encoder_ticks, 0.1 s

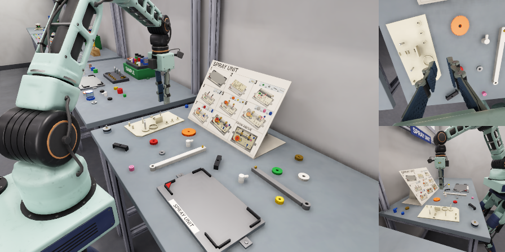R joints -25 37 -2 79 1 65 29, 551 227 160, -1 -1 -100, -11 -99 1, 26. Torso joints 380. Base. Camera -78 -480 525, 66 59 -47, 66 -75 -1
1760,2465,2021,2951,2059,2784,2382,26,380,0,0,2048

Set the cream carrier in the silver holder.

1725,2537,2021,2884,2062,2779,2435,26,380,0,0,2048
